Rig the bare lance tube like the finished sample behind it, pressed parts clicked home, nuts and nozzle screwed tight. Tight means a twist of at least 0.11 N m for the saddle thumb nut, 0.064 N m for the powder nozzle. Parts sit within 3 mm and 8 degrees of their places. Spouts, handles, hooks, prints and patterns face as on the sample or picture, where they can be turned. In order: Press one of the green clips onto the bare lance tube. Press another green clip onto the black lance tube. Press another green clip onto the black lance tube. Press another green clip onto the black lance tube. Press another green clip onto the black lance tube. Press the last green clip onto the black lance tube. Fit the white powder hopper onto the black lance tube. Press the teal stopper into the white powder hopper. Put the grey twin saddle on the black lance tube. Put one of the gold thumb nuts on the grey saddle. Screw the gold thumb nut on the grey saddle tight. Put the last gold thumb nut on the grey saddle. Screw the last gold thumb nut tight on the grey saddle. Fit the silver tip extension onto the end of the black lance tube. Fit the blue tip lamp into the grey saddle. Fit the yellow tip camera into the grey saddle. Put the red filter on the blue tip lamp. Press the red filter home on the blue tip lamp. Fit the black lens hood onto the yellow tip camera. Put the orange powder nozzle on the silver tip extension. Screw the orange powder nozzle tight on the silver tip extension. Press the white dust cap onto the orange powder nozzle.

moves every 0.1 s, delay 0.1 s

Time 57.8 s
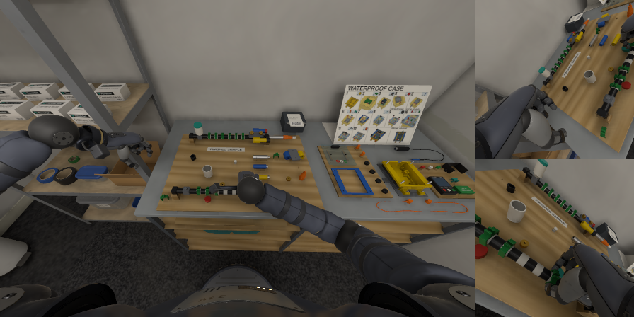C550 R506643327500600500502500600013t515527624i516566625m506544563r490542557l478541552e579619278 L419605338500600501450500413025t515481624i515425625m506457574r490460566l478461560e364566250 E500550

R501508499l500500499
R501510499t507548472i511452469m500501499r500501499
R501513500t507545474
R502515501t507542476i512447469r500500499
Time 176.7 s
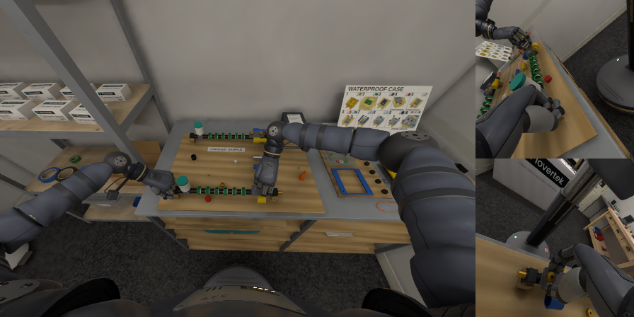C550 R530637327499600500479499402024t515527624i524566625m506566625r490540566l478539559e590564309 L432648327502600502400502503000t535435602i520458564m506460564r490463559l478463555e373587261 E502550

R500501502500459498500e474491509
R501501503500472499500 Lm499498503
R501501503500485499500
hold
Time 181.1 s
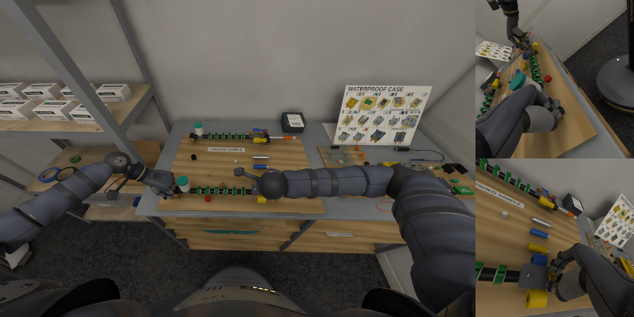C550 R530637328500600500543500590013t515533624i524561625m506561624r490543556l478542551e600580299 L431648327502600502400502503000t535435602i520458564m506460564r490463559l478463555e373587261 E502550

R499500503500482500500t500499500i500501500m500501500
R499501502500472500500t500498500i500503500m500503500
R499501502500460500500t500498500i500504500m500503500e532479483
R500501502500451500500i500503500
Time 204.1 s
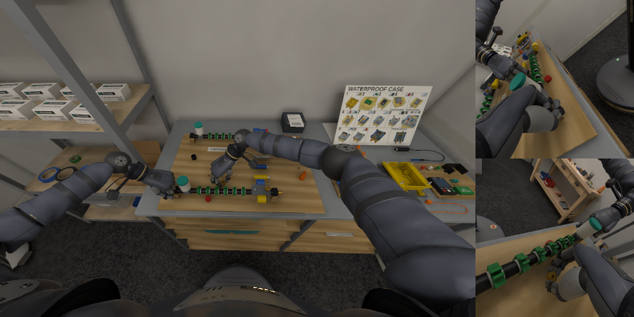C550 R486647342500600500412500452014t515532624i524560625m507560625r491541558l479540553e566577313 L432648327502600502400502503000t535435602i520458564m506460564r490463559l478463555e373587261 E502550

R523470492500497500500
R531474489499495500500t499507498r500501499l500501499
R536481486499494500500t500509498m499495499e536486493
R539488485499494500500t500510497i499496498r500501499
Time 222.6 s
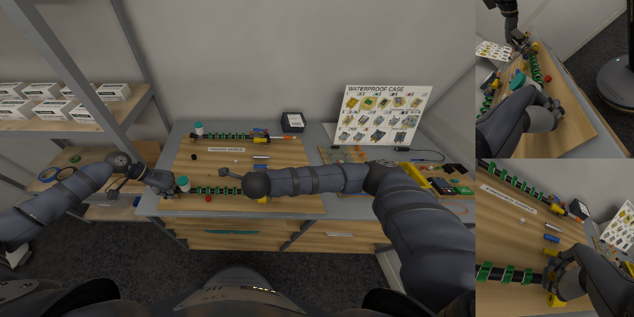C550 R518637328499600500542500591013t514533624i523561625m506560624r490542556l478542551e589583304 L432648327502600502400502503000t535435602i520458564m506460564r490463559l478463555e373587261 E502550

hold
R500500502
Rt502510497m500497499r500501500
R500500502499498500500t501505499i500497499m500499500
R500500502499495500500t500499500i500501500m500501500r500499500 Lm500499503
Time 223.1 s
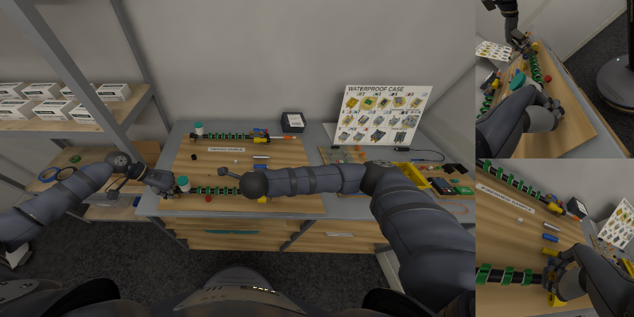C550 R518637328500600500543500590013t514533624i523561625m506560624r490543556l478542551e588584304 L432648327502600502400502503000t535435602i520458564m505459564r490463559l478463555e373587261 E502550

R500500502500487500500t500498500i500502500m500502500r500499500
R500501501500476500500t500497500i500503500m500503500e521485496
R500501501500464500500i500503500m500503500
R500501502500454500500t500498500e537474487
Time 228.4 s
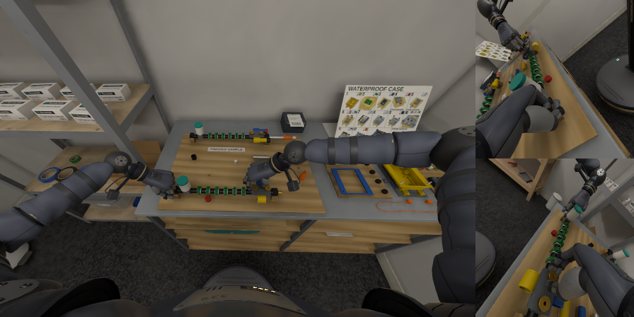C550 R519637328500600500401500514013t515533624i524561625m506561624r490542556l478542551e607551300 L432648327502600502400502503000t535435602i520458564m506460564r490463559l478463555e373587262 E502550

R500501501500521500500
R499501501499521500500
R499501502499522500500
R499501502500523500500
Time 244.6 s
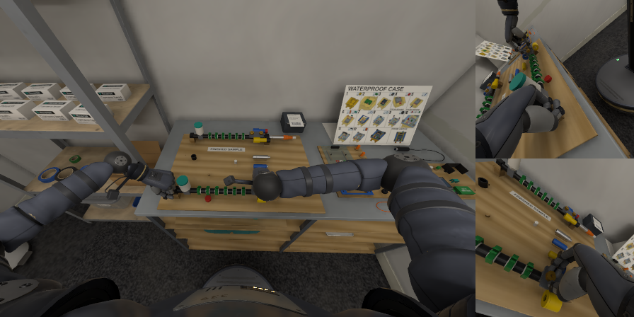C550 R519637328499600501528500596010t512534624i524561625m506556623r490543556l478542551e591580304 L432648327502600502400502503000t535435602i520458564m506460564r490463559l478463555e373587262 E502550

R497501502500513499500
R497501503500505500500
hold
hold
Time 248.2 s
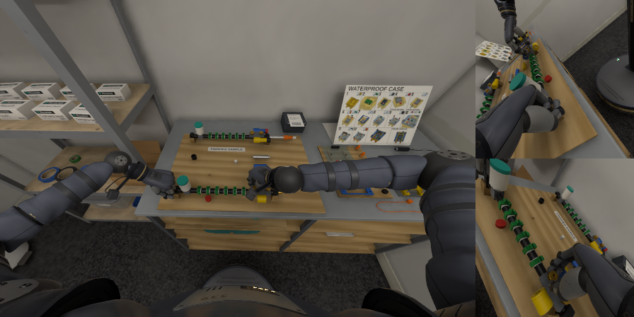C550 R518637328499600500464500593010t509535623i524559624m506561625r490541558l479540552e606571298 L432647327502600502400502503000t535435602i520458564m505460564r490463559l478463555e373587262 E502550

R501500503500525499500
R498500501500524500500i498491497m500494498r500501499l500501499
R498500501500523500500
R498500502500522500500t511518493i498490496r500501499
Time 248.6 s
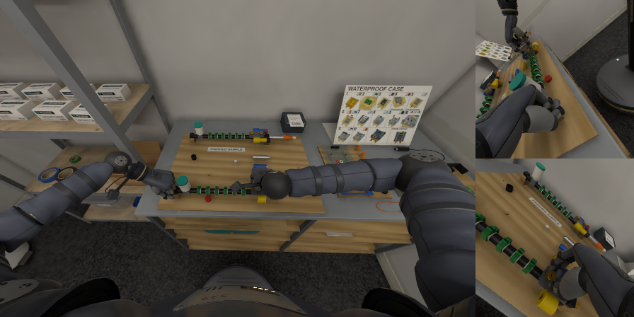C550 R519637328499600500496500600008t510535623i524561625m506557623r490542556l478541551e600575301 L432648327502600502400502503000t535435602i520458564m505460564r490463559l478463555e372587262 E502550

R498500502500522499500e479509509
R497500501499520499500t514518494 Lm501499502
R496500502499518500500
R496500502500513500500t514516494i497489496m500499499
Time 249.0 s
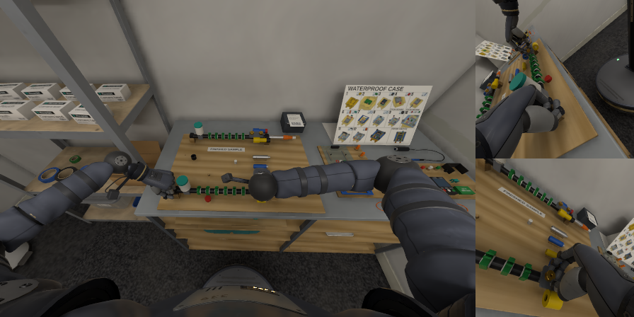C550 R519637328500600500531500595005t509537622i524561625m506554623r490543556l478542551e591581304 L432648327502600501400502503000t535435602i520458564m505460563r490463559l478463555e372587262 E502550

R496500502500506500500t508517494i498490497m500496498
Rt508515495i498491497m500497499
hold
Rt509513497i498492498m500499500
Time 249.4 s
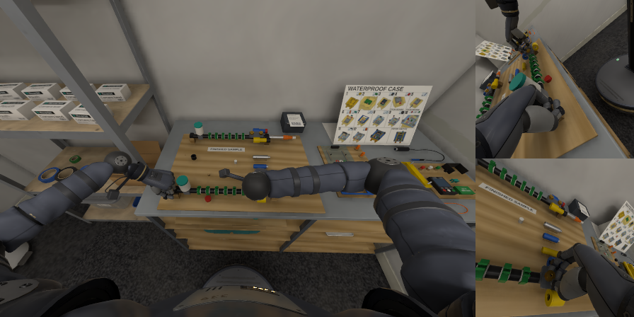C550 R519637328500600501540499592003t507539622i524561625m506552622r490543556l478542551e589582304 L432648327502600502400502503000t535435602i520458564m506460563r490463559l478463555e372587262 E502550

R496500503499500500500t509510497i498494498m500501500r500500501l500500501
R496500503499502500500t508500500i499500500m501508502r500500503l500500503 Lm499498503
R496500503499503500500t508488502i500508500m501516503r500498508l501498507
Rt508484502i500510500m501517503r500498505l501498504
R496498502t509485501i500510500m500512501r500499503l500499503
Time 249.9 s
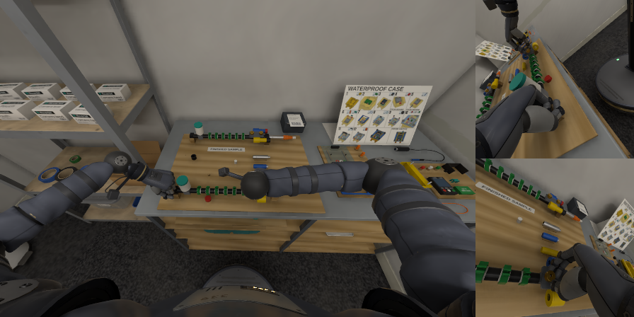C550 R519637328500600500543500590018t511531624i524564625m506563625r490541561l478540555e588582305 L432648327502600502400502503000t535435602i520458564m505460564r490463559l478463555e372587262 E502550

R499495502500500500500i500505500r500500502l500500502
R501491506500499500500t500497500
R503487513499497500500t499501500e506486503
R506487524499495500500r500500502l500500501e510482502
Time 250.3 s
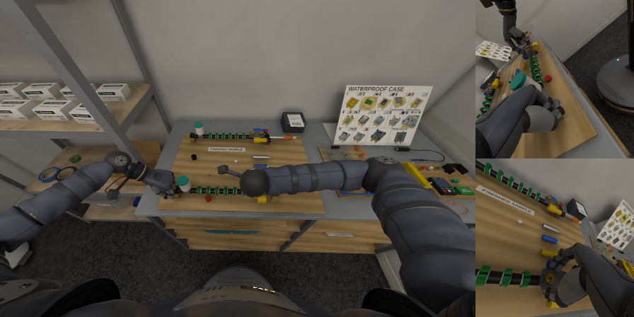C550 R519634329500600501542499591036t516521624i524572625m506571625r490541563l478540558e588581305 L432648327502600502400502503000t535435602i520458564m505459564r490463559l478463555e373587262 E502550

R508493536500492500500l500500501e514484499
R510499543500491500500e515488497 Lm501499502
R511504546500491500500r500499501e513490497
R512507547500490500500l501499501e510493497 Lm501500502
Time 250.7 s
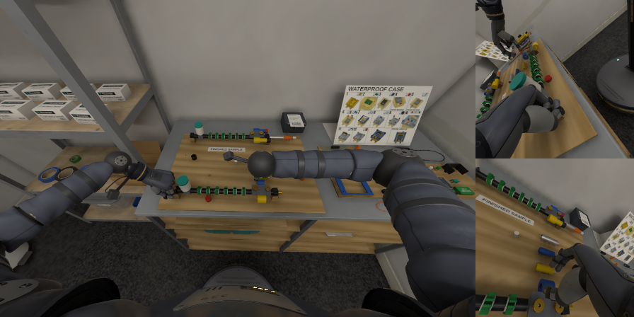C550 R522631342500600500533500594035t515522624i524572625m506572625r490541565l478540559e593575305 L432648327502600502400502503000t535435602i520458564m505459564r490463559l478463555e373587262 E502550

R511510547500490500500e506496498
R511513546500491500500e501498500
R511515545500491500500e498500501
R510518543501491500500e495502502 Lm499499502
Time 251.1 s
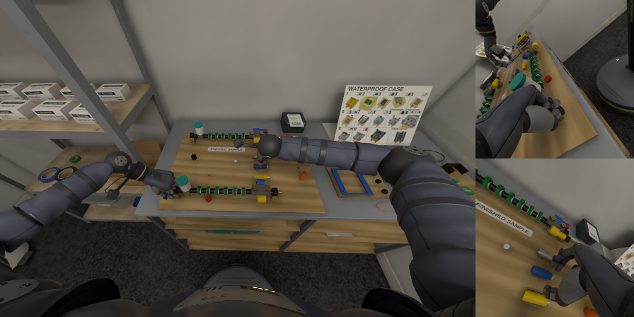C550 R528635364500600499518501598035t515522624i524572625m506572625r490540566l479539560e595572305 L432648327502600502400502503000t535435602i520458564m506460564r490463559l478463555e373587262 E502550

R509521540501492500500
R507520532500493500500
R504516522500495501500
R502511513501497501500
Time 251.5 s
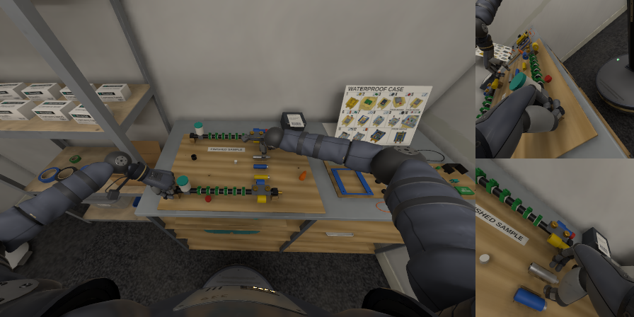C550 R532643379500600499506501600035t515522624i524572625m506572625r490540566l479539560e592574306 L432648327502600502400502503000t535435602i520458564m505460564r490463559l478463555e373587261 E502550

Lm500498501
hold
hold
hold
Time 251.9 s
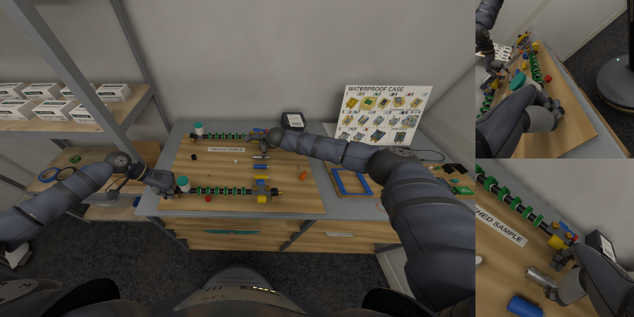C550 R533644381499600500505500600035t515522624i524572625m506572625r490540566l479539560e591575306 L432648327502600502400502503000t535435602i520458564m505459564r490463559l478463555e373587262 E502550

hold
Lm501499502
R499502501
Lm501500502
R499502501
Lm500500503
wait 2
R499504501
R499508501 Lm499498502
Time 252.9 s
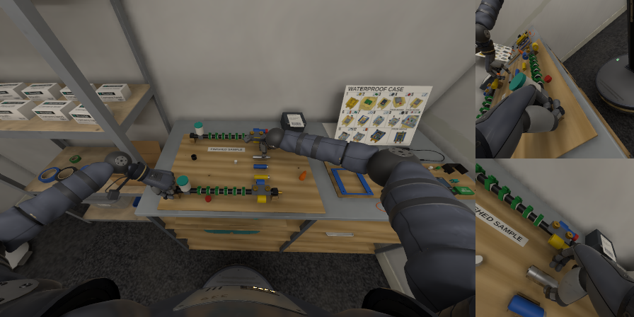C550 R532645381499600501505499600035t515522624i524572625m506572625r490540566l479539560e591576306 L432648327502600502400502503000t535435602i520458564m506460564r490463559l478463555e373587262 E502550

R499513502499499499500
R500515502
R500513501500500500500
R499509501
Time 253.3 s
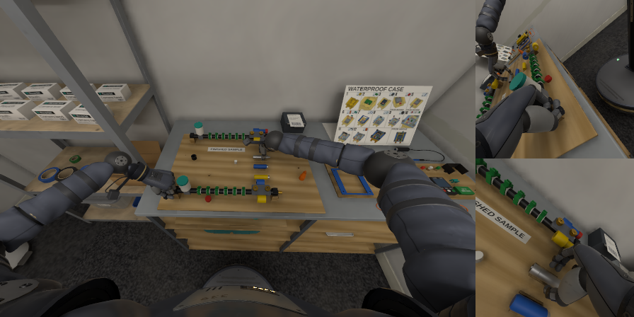C550 R532649381500600500504500600035t515522624i524572625m506572625r490540566l479539560e590578306 L432648327502600502400502503000t535435602i520458564m505460564r490463559l478463555e373587262 E502550

R499505501
hold
hold
R500502502t500503500i500497500m500496500 L499508499
Rt500511500i500489500m500489500 L499505499m501499502
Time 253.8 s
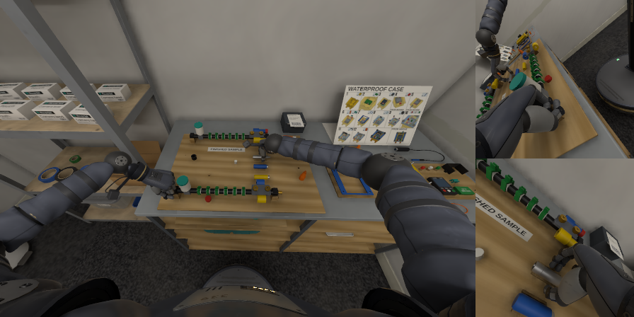C550 R532651381500600500504500600034t515522624i524572625m506572625r490540566l479539560e590579305 L432648327502600502400502503000t535435602i520458564m505460564r490463559l478463555e373587262 E502550

Ri500489500m500489500 L499500499
Rt500510500i500490500m500493500 L498494499
Rt500505498i499498499m500496498l500500499 L497490500
Rt501508497i499498498r500501498l500500498 L495489502m500501499
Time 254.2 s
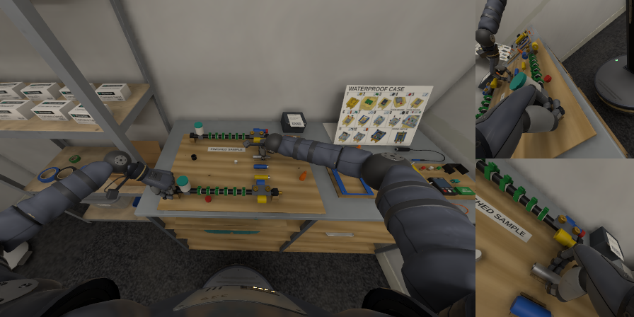C550 R533651381500600500504500600019t515530625i525562626m506564626r490540566l479539560e590579305 L431646326501600500400501503000t535435602i520458564m506459566r490463559l478463555e372585261 E502550

Rt501512496i498494498m500492497r500500497l500500497 L488500505
Rt501512497i499492498 L482512507
R500501499t501512497m499490497r500500497l500501498 L483520507m500500499
Rt502513497i499492498l500501498 L488521506
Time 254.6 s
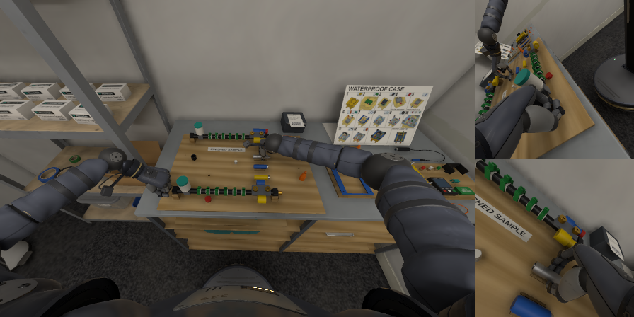C550 R533652381500600500504500600017t515531624i524563625m507564625r490540564l479539557e590579305 L427647328500600500400500503000t535435602i520458564m506460565r490463559l478463555e372585261 E502550

R500497499t502515496i499492498m499490497r500501498 L498516503
R500492498t502516496i498491498r500501498l500501498 L505509501
R502482496t502517495i498490497m500489496l500501498e507489501 L507504500
R505474492t502519494r499501498e514484499 L505502499
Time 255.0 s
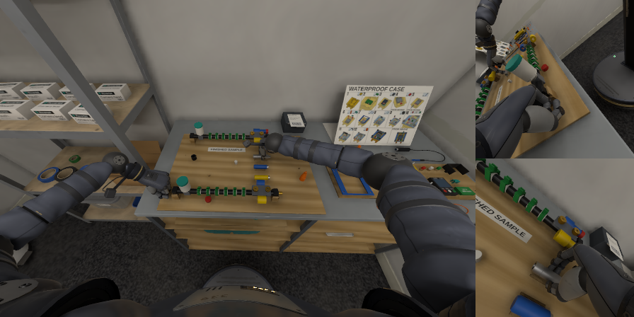C550 R532649380500600500504500600017t515531624i524562626m506563626r491541561l479540555e591577305 L425654330500600500400500503000t535435602i520458564m506459564r490463559l478463555e375589262 E502550

R509469483t502520493i499490497r499501498e522483494
R513469474t502522493m499489496l500500499e529484488
R518473466t503523492i499489496m499489495r500501498e533486483
R521480461e534489479
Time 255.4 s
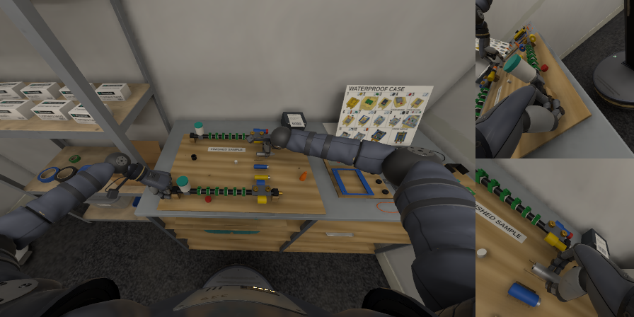C550 R537636371500600500504500600016t515531624i524562626m507563626r490542559l478541553e603570300 L426654330500600500400500503000t535435602i520458564m506460564r490463559l478463555e375589262 E502550

R522486458t503524491i498488496m499487494l500501499e535490475
R522492456t503525490r500501499 Lm499500500
R523499455
R523504455
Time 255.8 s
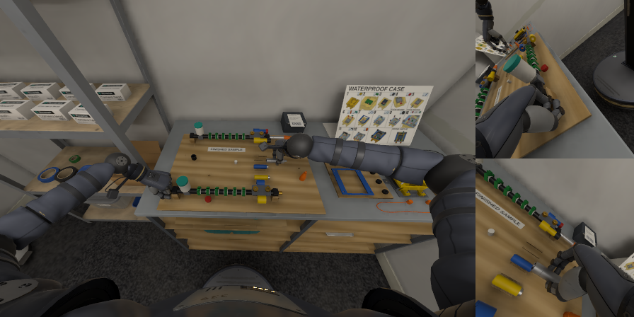C550 R546631353500600501504499600016t515531624i524562626m506562626r490543557l478542552e617567288 L426654330500600500400500503000t535435602i520458564m505460564r490463559l478463555e375589262 E502550

R523510457t503525490i497487495r500500499l501500499
R521515459499499500500
R518522463e518502472
R516525468
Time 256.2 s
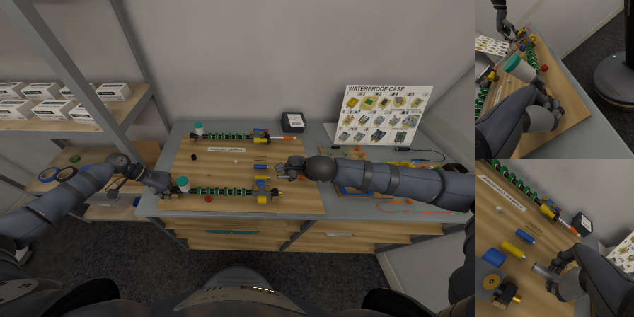C550 R554635337500600500504500600016t515531624i523562625m506562626r490543557l478542551e625568277 L426654330500600500400500503000t535435602i520458564m505460564r490463559l478463555e375589262 E502550

R511522478
R507516487 Lm501500500
R503509495
hold
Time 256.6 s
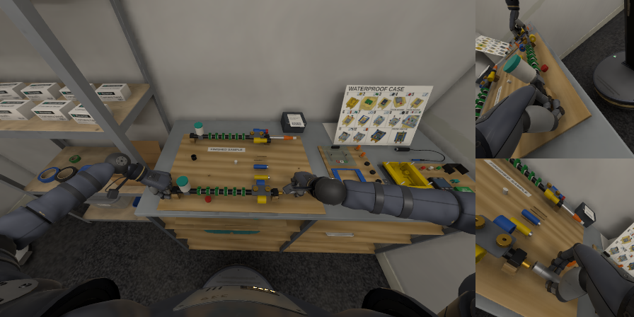C550 R559644327500600500503500600016t516532624i523562625m506562626r490543556l479542551e629570270 L426654330500600500400500503000t535435602i520458564m505460564r490463559l478463555e375589262 E502550

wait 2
Rt502525490
hold
R500499499
R501498499 Lm499500501
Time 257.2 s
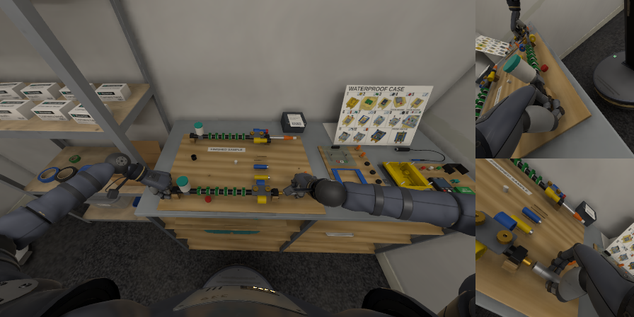C550 R560645326500600500503500600016t515532624i523562625m506562626r490543556l479542551e629570269 L426654330500600500400500503000t535435602i520458564m506460564r490463559l478463555e375589262 E502550

hold
hold
hold
R498500499
R496500499
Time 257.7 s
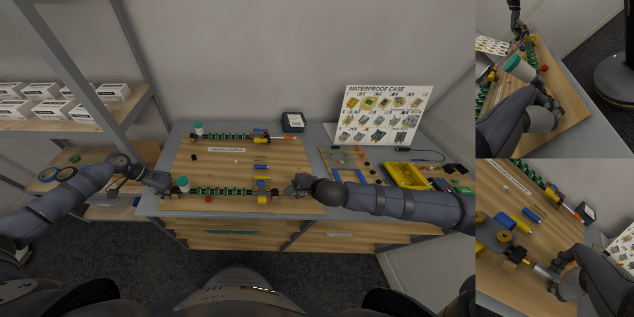C550 R560644326500600500503500600016t515532624i523562625m506562626r490543556l479542551e629570269 L426654330500600500400500503000t535435602i520458564m505460564r490463559l478463555e375589262 E502550

R493500499500499501500
R491500499
R492500500500499500500t501525491i499487496 Lm501500500
R494500500
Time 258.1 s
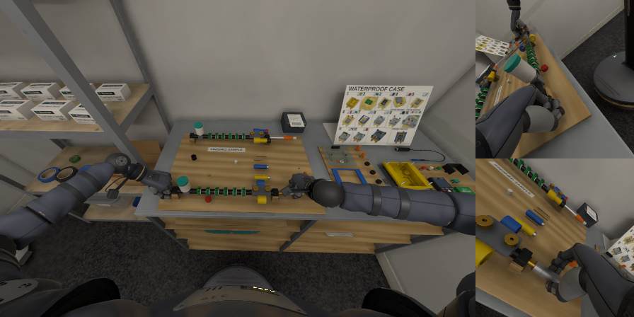C550 R556644326499600500502500600016t515532624i523562625m506562626r490543556l479542551e628571271 L426654330500600500400500503000t535435602i520458564m505460564r490463559l478463555e375589262 E502550

Lm501500499
hold
hold
Lm499500500
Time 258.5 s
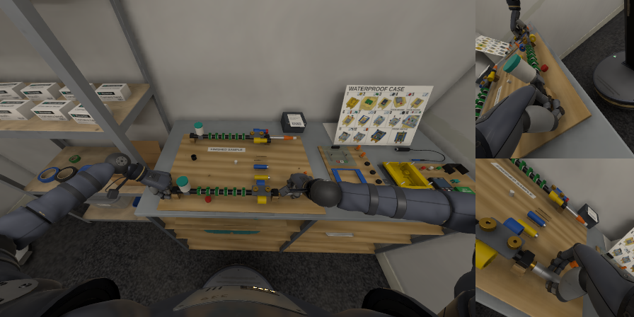C550 R555644326500600500502500600016t515531624i524562626m506562626r490543556l479542551e627572272 L426654330500600500400500503000t535435602i520458564m506460563r490463559l478463555e375589262 E502550

Rt502531487i498485494m499484492
R499500500t505545475i496477490m499477488 L501500500
R497500499500501500500t507549470i495474488m499474485
R495500499t507549469i495473488m499473485
R494500499500501500500t508549469i496473487 L501500500
R494500498500501499500 L503500500m501500501
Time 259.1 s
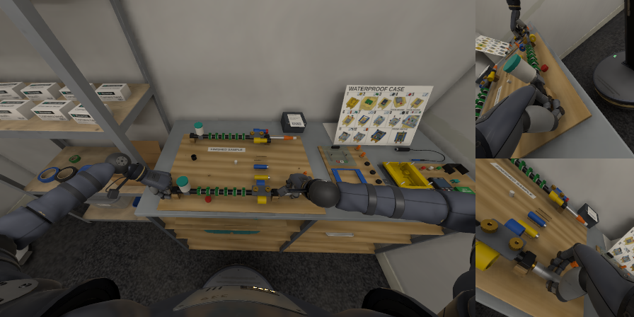C550 R554644326500600500503500600015t515532624i526562625m505562625r490543556l479542551e627572273 L426654330500600500400500503000t535435602i520458564m505460563r490463559l478463555e375589262 E502550

R493499498 L504500500
R491499498 L506500499
R489499497 L507500499m500499502
R488499497 L508500500
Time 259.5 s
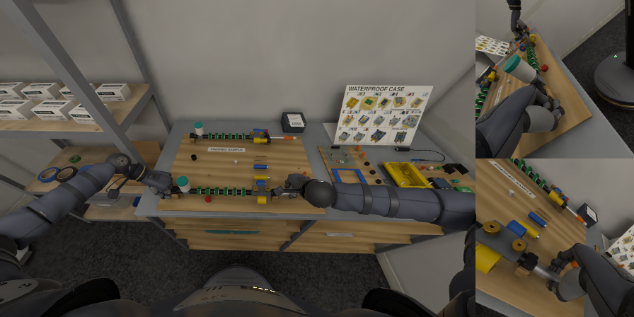C550 R553644326502600500505500600015t513533624i523562625m506563626r490543556l479542551e625574275 L426654330501600500400501503000t535435602i520458564m506461561r490463559l478463555e375590262 E502550

R487499496500498502500 L509499500m500498503
R486499496e495501507 L510499499m500498503
R486499496
L510499499m500497504
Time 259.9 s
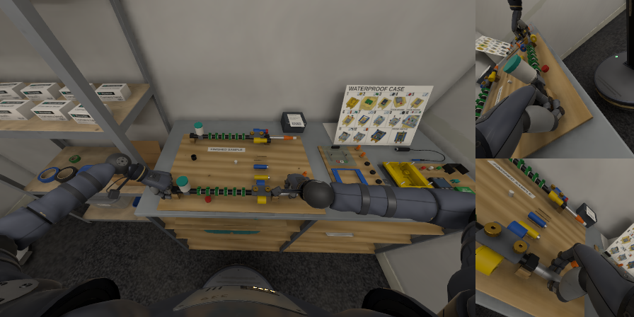C550 R552644325502600500506499600015t512533624i523562626m506563626r490543556l479542551e624574276 L427654330501600500400501502000t535435602i520459563m506462560r490463559l478463555e375590262 E502550

Li500499500m500497505
hold
Li501499501m499497506
Rt508539480i498478491m499478489 Lm499497507
R491500497t503514496i499492498m500492497 L506499500
R494500498t500499500i500501500m500501500 L503499499m500496507
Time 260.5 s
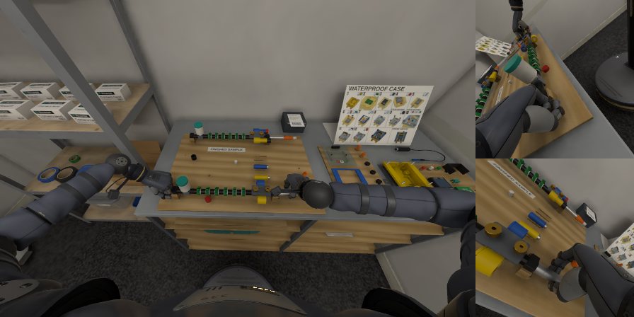C550 R552644325502600500506500600015t510533623i524562626m507563626r490543556l479542551e624574276 L427654330502600500400502502000t535435602i521458563m505461561r490463559l478463555e375590262 E502550

R497500498t501498500i499502500m499502500 L501499499m500496507
R501500499t502497500i499503500m499503500 L499499499i499500500m500495507
R503496500t501496500i499503500m500503500 L500499500m500497505
R502491502t502490500i500509499m500508499r500499502l500498502 L501499500
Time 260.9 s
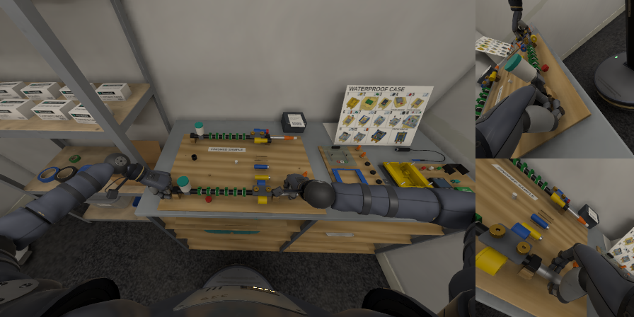C550 R552643325500600500504500600023t511530624i522567626m506567626r490543556l479542551e626573275 L426654330501600500400501503000t535435602i520458564m505457568r490463559l478463555e375589262 E502550

R497485507t503492500m500506499r500498506l500498505 Lm501499501
R493482515i501503499m500503499r500498506l500499504 L501501500m501500500
R487484527t502499501i501499500r500499503l500499503
R483489536r500500502l500500502e482495527 Lm500501499
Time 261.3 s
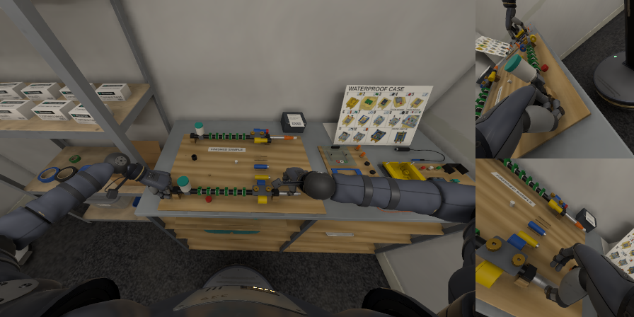C550 R549637332500600500504500600036t514522624i523572625m506572625r490541562l478540555e623571280 L426654330501600500400501503000t535435602i520458564m506457568r490463559l478463555e375589263 E502550

R480495540500499500500t501501501r500500502 Lm500501499
R480499542l501500502 Lm500501498
R480504541t501500500r500500502
R480508540r500500502l500500502
